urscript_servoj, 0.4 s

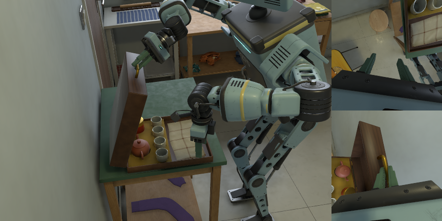R joints 142 8 -102 92 -128 55 6, 613 101 399, 83 37 -42, 47 -5 88, 10. L joints -27 115 50 109 104 -81 7, 455 380 202, 0 0 -100, -51 -86 0, 60. Torso joints 431. Base. Camera 716 1179 998, -14 -79 -60, -97 22 -6
servoj([2.4757, 0.1461, -1.7856, 1.6077, -2.2286, 0.9550, 0.0984]) # right
rq_move(232) # right
servoj([-0.4756, 2.0141, 0.8645, 1.9001, 1.8099, -1.4126, 0.1167]) # left
rq_move(117) # left
set_torso([0.431])
set_base([0.000, 0.000, 0.0000])

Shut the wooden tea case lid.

servoj([2.4997, 0.1583, -1.7237, 1.8459, -2.0728, 1.0994, 0.2459]) # right
rq_move(240) # right
servoj([-0.4753, 2.0145, 0.8645, 1.9016, 1.8093, -1.4124, 0.1185]) # left
